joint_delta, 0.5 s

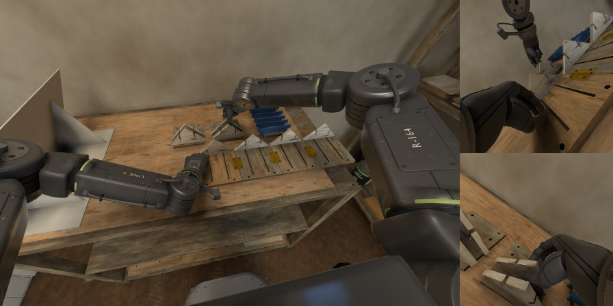R joints 98 28 -116 79 70 -42 70, 659 -109 80, 0 17 -98, 100 -1 0, 17, tips 13 25 104, 20 54 105, 6 54 105, -9 34 56, -18 33 50. L joints 86 26 -120 122 3 -76 110, 483 4 37, 41 -11 -91, -87 24 -42, 7, tips 13 -30 104, 20 -49 105, 6 -49 105, -8 -34 55, -18 -33 50. Torso joints 721. Base. Head -11 50. Camera 128 -15 526, 63 -12 -77, -19 -98 0

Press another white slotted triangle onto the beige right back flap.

R499499500498501501499490t500506500i500494500m500494500r500500499l499500500 L496498497494496503501512t498511503i500500500m500500500l500501500 B500500500
